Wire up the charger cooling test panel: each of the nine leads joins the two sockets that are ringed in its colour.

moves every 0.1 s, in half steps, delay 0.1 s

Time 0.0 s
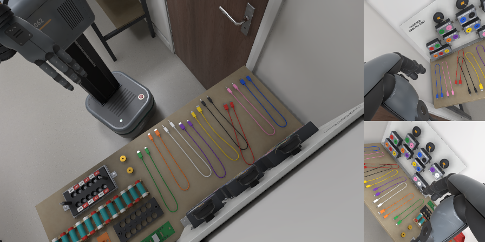C570 R416616330501600500581499441096t517487622i529606624m506607625r482607621e326609306 L492613388500600500420500559096t517513622i529394623m506393625r482393621e463619477

hold
Lm500502500
Lm500519499r501511502
Lm500544486r504542495
Li500501500m500555464r505563468
Lm500541458r504551450
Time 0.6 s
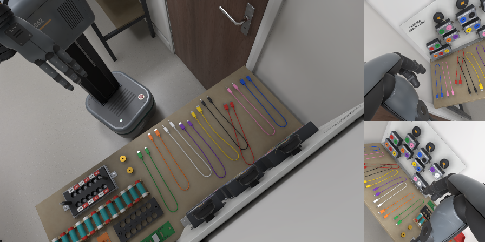C570 R416616330501600500581499441096t517487622i529606624m506607625r482607621e326609306 L492613388500600500420500560086t517513622i529394624m506427617r485423620e463619477

Lm500518469r501523457
hold
Lm500501494r500501493
Lm500500496r500500495
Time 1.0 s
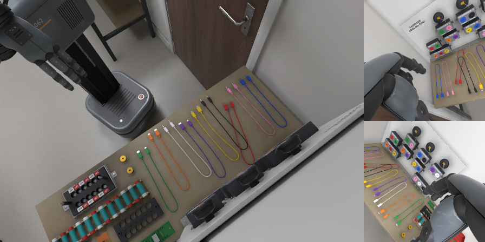C570 R416616330501600500581499441096t517487622i529606624m506607625r482607621e326609306 L492613388500600500420500560071t517513622i529395624m506456579r487460571e463619477

Lm500500497r500499496
Rr501490501
Rr504458495
Rr505437468
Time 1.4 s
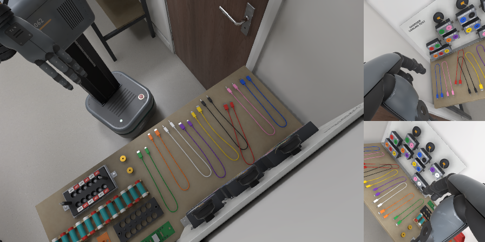C570 R416616330501600500581499441096t517487622i529606624m506607625r483600622e326609306 L492613388500600500420500560071t517513622i529395624m506456575r487460567e463619477

Rr504449449
Rr501477454
hold
hold
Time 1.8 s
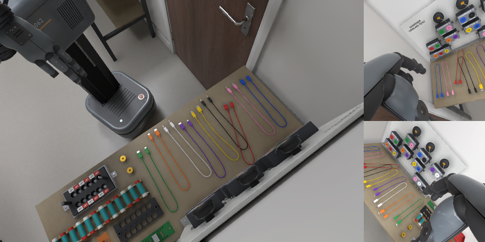C570 R416616330501600500581499441096t517487622i529606624m506607625r487540571e326609306 L492613388500600500420500560071t517513622i529395624m506456575r487460567e463619477

Rr500500498
R500494500 L500494500
R500480500e500482500 L500480500e500482500
R500464500e500464500 L500464500e500464500
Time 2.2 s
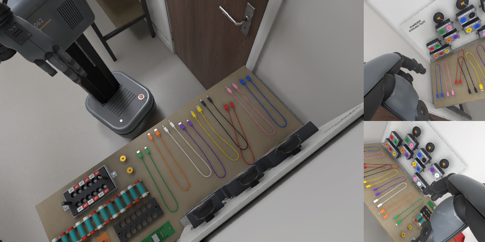C570 R416615330501600500581499441096t517487622i529606624m506607625r487540567e326609306 L492613388500600500420500560071t517513622i529395624m506456575r487460567e463618477

R498456501e500456500 L498456501e500456500
R498458501e500458500 L498458501e500458500
R500468500e497464500 L500468500e500464503
R500486500 L500486500
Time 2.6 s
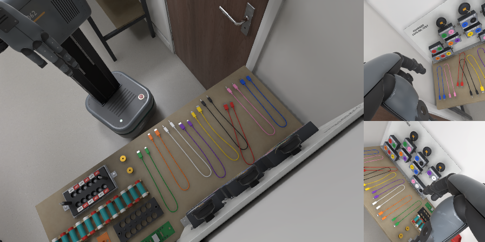C570 R416606330501600500581499441096t517487622i529606624m506607625r487540567e326600306 L492603388500600500420500560071t517513622i529395624m506456575r487460567e463610477

hold
hold
hold
hold
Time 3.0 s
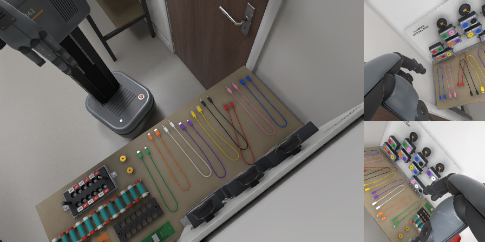C570 R416605330501600500581499441096t517487622i529606623m506607625r487540567e326598306 L492603388500600500420500560071t517513622i529395624m506456575r487460567e462608477

hold
R502504499502500499500
R509516495504502499500
R516532491510506497500e492506496
R525550489516510494500e485508497
